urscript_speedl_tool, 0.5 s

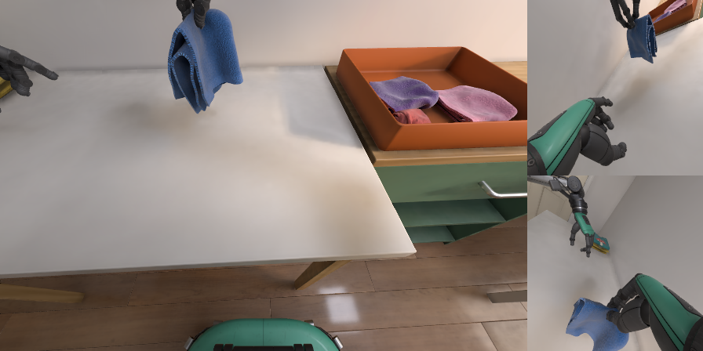R -106 81 358, -24 97 11, -88 -26 39, 0, tips 15 36 125, 21 50 126, 5 51 126, -13 47 122, -28 49 109. L -415 169 280, 7 99 9, -57 11 -81, 56, tips 15 -23 124, 24 -119 117, 4 -70 125, -13 -71 122, -28 -72 109. Base. Head 0 32. Camera 1086, 0 81 59, 100 0 0

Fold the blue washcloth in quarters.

speedl(in_tool([-0.013, 0.001, 0.003, 0.02, -0.03, 0.10]), a=5) # right
rq_move(255) # right
set_thumb([0.000, 0.000, 0.000]) # right
set_index([0.000, 0.000, 0.000]) # right
set_middle([0.000, 0.000, 0.000]) # right
set_ring([0.000, 0.000, 0.000]) # right
set_little([0.000, 0.000, 0.000]) # right
speedl(in_tool([0.020, -0.015, 0.008, 0.02, 0.01, 0.03]), a=5) # left
rq_move(82) # left
set_thumb([0.000, 0.000, 0.000]) # left
set_index([0.003, -0.029, -0.023]) # left
set_middle([0.000, 0.000, 0.000]) # left
set_ring([0.000, 0.000, 0.000]) # left
set_little([0.000, 0.000, 0.000]) # left
set_base([0.000, 0.000, 0.000])
set_head([0.00, 0.00])
